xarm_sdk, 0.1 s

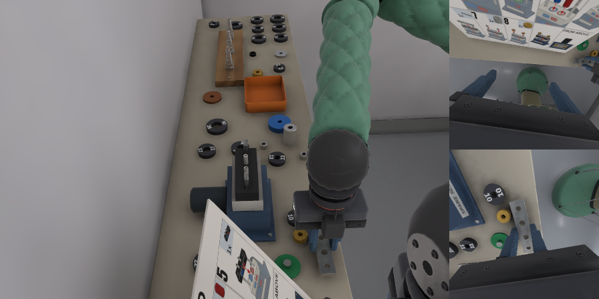R 604 -10 32, 0 0 -100, -99 -16 0, 26. L 553 264 233, 0 0 -100, 0 -100 0, 110. Camera 666 402 633, 18 -72 -67, -98 -17 -8
right.set_servo_cartesian([603.6, -9.8, 31.8, 180.0, 0.0, -80.7])
right.set_gripper_position(197)
left.set_servo_cartesian([553.3, 263.8, 232.7, -179.9, 0.1, 0.0])
left.set_gripper_position(850)

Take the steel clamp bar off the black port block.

right.set_servo_cartesian([602.6, -8.6, 16.5, 179.9, 0.0, -80.7])
right.set_gripper_position(5)
left.set_servo_cartesian([552.9, 263.8, 233.0, -179.9, 0.1, 0.1])
